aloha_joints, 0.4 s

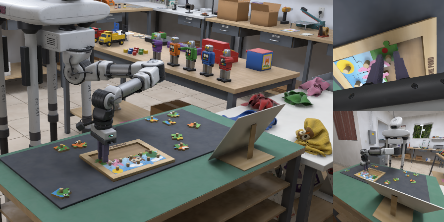R joints -24 98 93 109 84 85 20, 649 -242 34, 0 0 -100, -96 26 0, 21. Torso joints 619. Base. Camera 1732 -1289 750, -57 75 -33, 78 62 5
[-0.414, 1.703, 1.617, 1.902, 1.463, 1.489, 0.358, 0.19, 0.619, 0.000, 0.000, 0.000]

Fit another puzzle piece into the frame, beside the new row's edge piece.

[-0.419, 1.722, 1.593, 1.903, 1.437, 1.505, 0.361, 0.30, 0.619, 0.000, 0.000, 0.000]
